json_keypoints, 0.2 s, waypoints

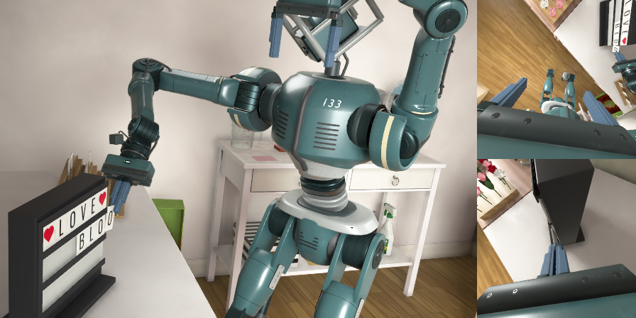R 520 -239 160, 61 28 -74, 41 -91 0, 2. L 399 121 556, 0 0 -100, 0 -100 0, 110. Base. Camera 1288 646 637, -78 -56 -28, -61 79 11
{"right": {"points": [446.0, -272.3, 248.9, 515.2, -229.2, 160.2, 524.3, -249.2, 160.3]}, "left": {"points": [398.7, 120.7, 675.9, 398.8, 55.6, 555.9, 398.8, 185.6, 555.8]}, "base": [0.0, 0.0, 0.000]}

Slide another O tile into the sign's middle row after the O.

{"right": {"points": [456.8, -267.5, 250.1, 521.9, -228.1, 156.8, 530.1, -246.4, 157.0]}, "left": {"points": [398.7, 120.8, 676.1, 398.8, 55.7, 556.1, 398.7, 185.7, 556.0]}, "base": [0.4, 0.1, 0.000]}
